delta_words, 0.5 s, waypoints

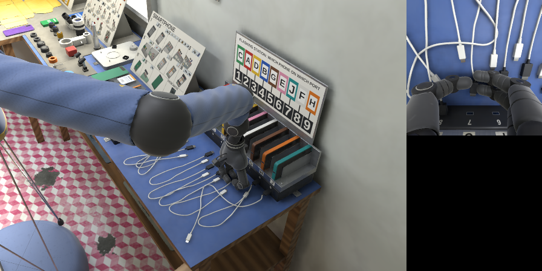R 115 999 899, 2 100 2, -52 -1 85, 5, tips 0 -16 158, 15 7 159, -15 16 160. Base. Camera 1001, 1 66 75, 100 -1 0

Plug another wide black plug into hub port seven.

R right 4 up 23 near 2 ccw 5 tipright 1 close 5t500508496i500495498m500492497
